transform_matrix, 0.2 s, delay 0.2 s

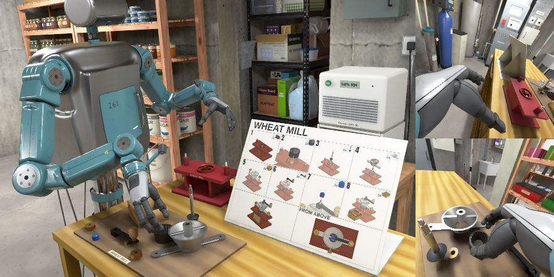R 473 -329 62, 48 13 -87, 26 -97 0, 57, tips 15 12 124, 24 84 125, 7 84 125. L 388 215 167, 4 -82 -57, -99 -12 9, 96, tips 15 12 123, 21 -106 124, 4 -106 125. Base. Camera 1002 -1079 550, -43 85 -29, 90 43 -7
right matrix: 0.840 0.256 0.478 0.473 0.221 -0.967 0.130 -0.329 0.495 -0.003 -0.869 0.062; gripper: 0.057; thumb: 0.015 0.012 0.124; index: 0.024 0.084 0.125; middle: 0.007 0.084 0.125
left matrix: 0.143 -0.989 0.043 0.388 -0.557 -0.116 -0.823 0.215 0.818 0.094 -0.567 0.167; gripper: 0.096; thumb: 0.015 0.012 0.123; index: 0.021 -0.106 0.124; middle: 0.004 -0.106 0.125
base: 0.000 0.000 0.000

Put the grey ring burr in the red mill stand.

right matrix: 0.840 0.256 0.479 0.473 0.221 -0.967 0.130 -0.329 0.496 -0.003 -0.868 0.039; gripper: 0.064; thumb: 0.015 0.007 0.124; index: 0.024 0.086 0.125; middle: 0.007 0.087 0.125
